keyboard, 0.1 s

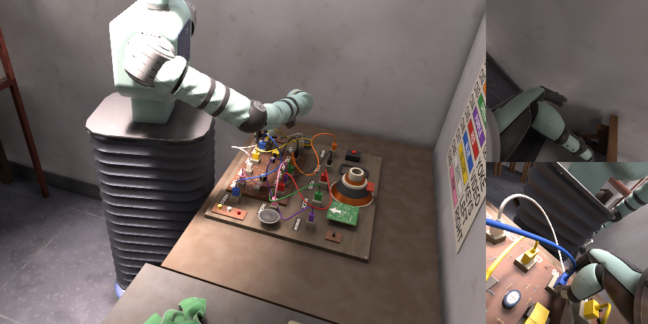R 101 754 1216, -8 99 -11, -93 -4 36, 7, tips 12 25 104, 13 53 105, 6 38 53. L -162 904 1488, 94 -35 -6, -31 -74 -59, 81, tips 13 10 103, 18 -89 104, 3 -90 105. Base. Camera 1613, 2 56 82, 100 -4 0

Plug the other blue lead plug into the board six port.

R> d1 j1 x7
